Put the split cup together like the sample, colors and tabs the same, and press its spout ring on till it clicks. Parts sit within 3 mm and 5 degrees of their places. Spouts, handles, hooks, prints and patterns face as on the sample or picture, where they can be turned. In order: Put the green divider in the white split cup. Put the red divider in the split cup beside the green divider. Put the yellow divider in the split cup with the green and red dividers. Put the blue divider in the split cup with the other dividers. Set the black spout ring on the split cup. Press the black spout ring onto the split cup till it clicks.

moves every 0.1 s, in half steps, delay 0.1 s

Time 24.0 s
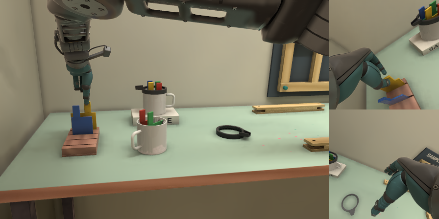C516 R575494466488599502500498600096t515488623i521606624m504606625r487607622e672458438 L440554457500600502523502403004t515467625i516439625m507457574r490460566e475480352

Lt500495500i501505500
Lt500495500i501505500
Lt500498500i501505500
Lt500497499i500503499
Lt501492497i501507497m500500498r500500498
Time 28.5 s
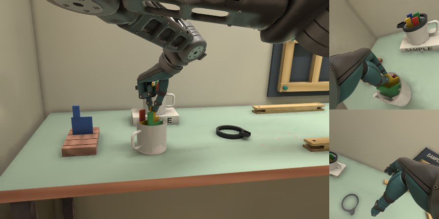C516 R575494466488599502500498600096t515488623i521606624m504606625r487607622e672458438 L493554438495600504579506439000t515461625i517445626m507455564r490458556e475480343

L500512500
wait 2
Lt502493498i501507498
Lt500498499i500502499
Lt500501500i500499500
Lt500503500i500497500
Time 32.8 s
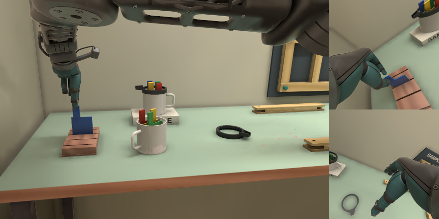C516 R575494466488599502500498600096t515488623i521606624m504606625r487607622e672458438 L435554445499600502523502403004t515467625i516440626m506456574r490460566e474483340

Lt500495500i500506500
Lt500495500i501507500
Lt500497499i501504499
Lt501493497i502508497m500500498r500500498
Lt501490496i501508497m500500497r500500497
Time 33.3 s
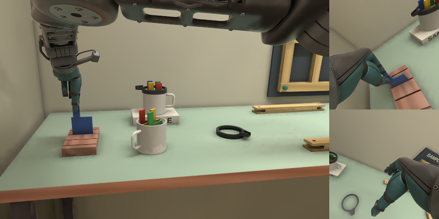C516 R575494466488599502500498600096t515488623i521606624m504606625r487607622e672458438 L435555445499600502523503403000t515463625i516446626m506456574r490460566e474483341

Li501506497m500500497
Lt501490497i501504498m500500497r500500497
L500498500i501504498m500500497r500500497
L500486500
L500468500i500504498m500500497r500500497
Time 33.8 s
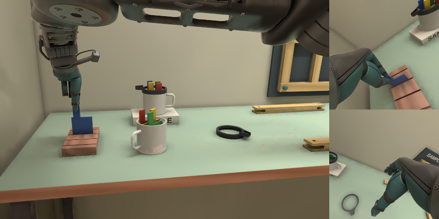C516 R575494466488599502500498600096t515488623i521606624m504606625r487607622e672458438 L435555445499600502523502403000t515465625i517448626m506456569r490460561e474483341

L501446499
L504428498500504500500i500504498m500500497r500499497
L517414497500518500500
L531410494500534500500t501489497i501504498m500500497
L545424490497548500500i501504498m500499498r500499499
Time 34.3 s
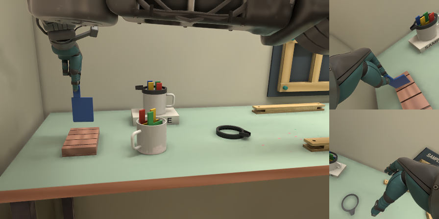C516 R575494466488599502500498600096t515488623i521606624m504606625r487607622e672458438 L438537445499600503514503401000t515465625i517448626m506456565r490459557e474485337

L552442489497556500500
L554460490499560499500
L555472492499560499500
L555480492500560500500
L555484492500560500500
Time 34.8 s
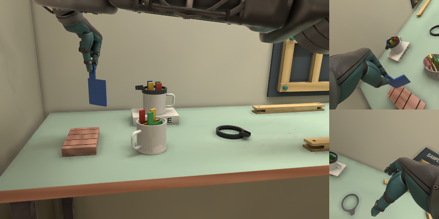C516 R575494466488599502500498600096t515488623i521606624m504606625r487607622e672458438 L452524442500600502462502407000t515465625i517448626m506455563r490458557e475482338

L556490490497560500500
L555492492497560500500
L555494492500560500500
L555496492500560500500
L555498492499560501500
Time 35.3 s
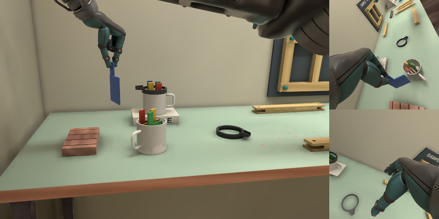C516 R575494466488599502500498600096t515488623i521606624m504606625r487607622e672458438 L467522440501600502419502442000t515465625i517448626m506455563r490458557e476474344

L555500492497560500500
L555502492499560499500
L555504489500560500500
L556504490500560500500t502489496i500503498r500499500
L555506492499560501500
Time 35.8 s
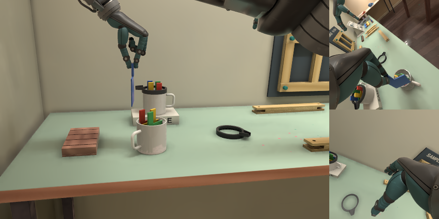C516 R575494466488599502500498600096t515488623i521606624m504606625r487607622e672458438 L481522437501600501400501494000t515465625i517448626m506455563r490458557e478469353

L555506492499560501500
L554508490499558501500
L551508490500554500500
L546506492499550499500
L535504495499540499500
